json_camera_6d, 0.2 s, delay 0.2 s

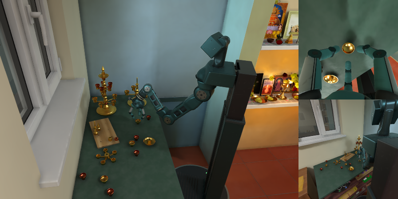R -86 127 1624, -3 86 51, 95 -13 28, 51, tips 0 -34 152, 29 17 153, -29 17 153. Base. Camera 1019, 3 -86 -51
{"arm": {"position": [-0.086, 0.127, 1.624], "rotation": [-0.307, -0.498, 0.811, 0.951, -0.134, 0.278], "gripper": 0.051, "thumb": [0.000, -0.034, 0.152], "index": [0.029, 0.017, 0.153], "middle": [-0.029, 0.017, 0.153]}, "base": [0.000, 0.000, 0.000]}

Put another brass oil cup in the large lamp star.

{"arm": {"position": [-0.086, 0.142, 1.634], "rotation": [-0.307, -0.499, 0.810, 0.951, -0.134, 0.278], "gripper": 0.051, "thumb": [0.000, -0.034, 0.152], "index": [0.029, 0.017, 0.153], "middle": [-0.029, 0.017, 0.153]}, "base": [0.000, 0.000, 0.000]}
